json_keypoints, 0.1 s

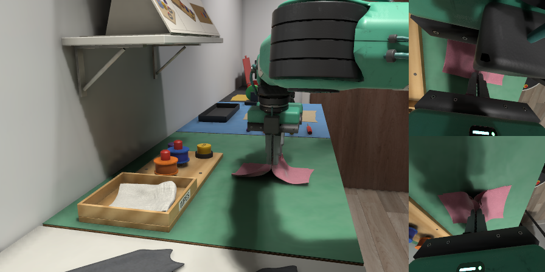R 534 -143 50, 2 35 -94, -100 5 0, 2. L 539 -79 51, 0 -10 -99, -100 5 0, 3. Base. Camera 490 748 313, 24 -94 -24, -97 -24 -2
{"right": {"points": [531.2, -184.7, 162.6, 545.3, -143.2, 50.3, 522.8, -142.0, 50.2]}, "left": {"points": [538.9, -67.0, 170.5, 527.3, -78.6, 51.1, 550.6, -79.7, 51.2]}, "base": [0.0, 0.0, 0.000]}

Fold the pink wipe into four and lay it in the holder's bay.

{"right": {"points": [531.2, -184.5, 208.7, 544.2, -143.1, 96.3, 523.5, -141.9, 96.3]}, "left": {"points": [538.7, -67.0, 215.7, 526.5, -78.6, 96.2, 550.9, -79.7, 96.3]}, "base": [-0.1, 0.0, 0.000]}
